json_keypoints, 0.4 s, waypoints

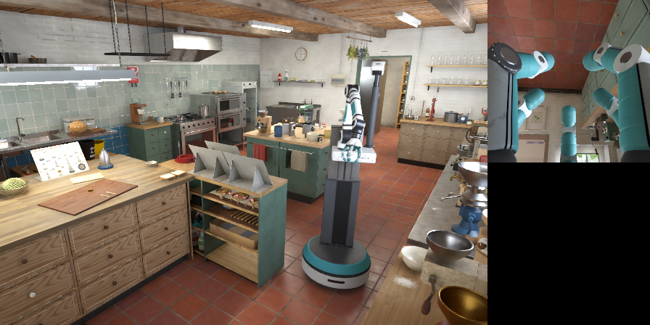R 513 2 359, 40 -14 -91, 88 32 34, 60, tips 0 -38 146, 36 -12 146, 22 30 147, -23 31 147, -36 -11 146. Base. Camera 2662 -199 975, -93 -24 -30, -25 97 0
{"arm": {"points": [465.3, 18.5, 467.4, 477.8, -11.1, 345.0, 548.3, 14.9, 372.0], "thumb": [0.0, -37.7, 146.4], "index": [35.6, -12.0, 146.0], "middle": [22.4, 30.5, 146.5], "ring": [-22.7, 30.8, 146.6], "little": [-35.5, -11.5, 146.3]}, "base": [0.0, 0.0, 0.000]}

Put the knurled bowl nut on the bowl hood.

{"arm": {"points": [465.2, 18.5, 467.4, 477.6, -11.2, 345.1, 548.3, 14.8, 372.1], "thumb": [0.0, -37.5, 146.4], "index": [35.8, -12.0, 146.0], "middle": [22.2, 30.4, 146.5], "ring": [-22.6, 31.2, 146.6], "little": [-34.9, -11.3, 146.2]}, "base": [104.1, 3.9, -0.151]}
